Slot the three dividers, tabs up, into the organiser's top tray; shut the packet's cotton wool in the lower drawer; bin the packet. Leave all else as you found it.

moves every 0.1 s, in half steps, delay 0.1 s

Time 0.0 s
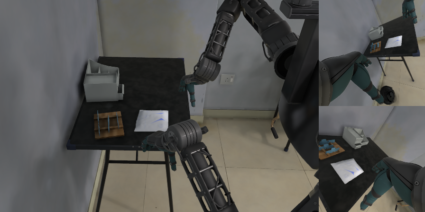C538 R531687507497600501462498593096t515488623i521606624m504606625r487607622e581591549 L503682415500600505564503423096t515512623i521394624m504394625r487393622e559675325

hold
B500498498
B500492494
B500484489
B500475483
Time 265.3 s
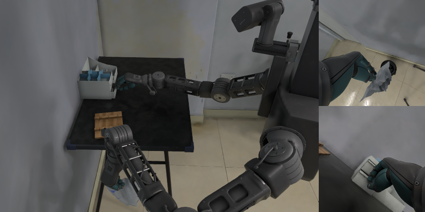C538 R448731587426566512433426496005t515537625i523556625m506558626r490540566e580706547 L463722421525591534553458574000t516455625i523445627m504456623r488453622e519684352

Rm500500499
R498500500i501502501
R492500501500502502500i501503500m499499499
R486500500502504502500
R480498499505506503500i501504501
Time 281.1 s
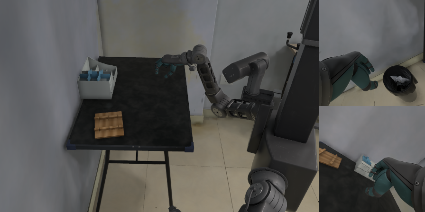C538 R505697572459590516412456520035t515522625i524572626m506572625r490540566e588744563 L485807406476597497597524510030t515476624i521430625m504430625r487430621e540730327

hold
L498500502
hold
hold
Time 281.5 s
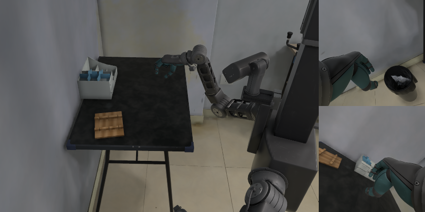C538 R505697572459590516412456520035t515522625i524572626m506572625r490540566e588744563 L488805405475597497596525510030t515476624i521430625m504430625r487430621e541729326

hold
hold
hold
hold
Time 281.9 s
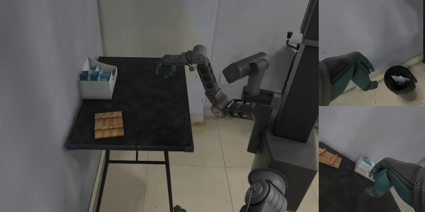C538 R505697572459590516412456520035t515522625i524572626m506572625r490540566e588744562 L488805405475597497596525510030t515476624i521430625m504430625r487430621e541729326

hold
hold
hold
hold
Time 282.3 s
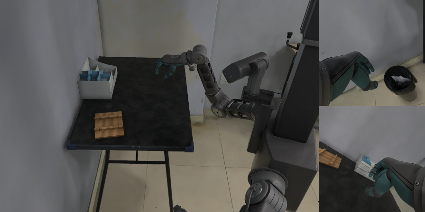C538 R505697572459590516412456520035t515522625i524572626m506572625r490540566e588744562 L488805405475597497596525510030t515476624i521430625m504430625r487430621e541729326

done
